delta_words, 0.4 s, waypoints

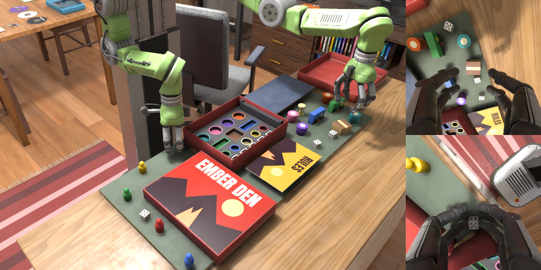R -91 712 825, 0 99 -12, -5 12 99, 20, tips 18 -18 147, 18 18 147, -18 18 147, -18 -18 147. L 468 619 925, 0 100 0, 38 0 -92, 53, tips 18 34 146, 18 -34 147, -18 -34 147, -18 35 147. Base. Camera 1546, 0 63 78, 100 0 0

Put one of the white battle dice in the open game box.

R right 0 close 6t500502500i500498499m500498499r500502499 L right 0 open 1i500500500m500500500r500500500 B500500500
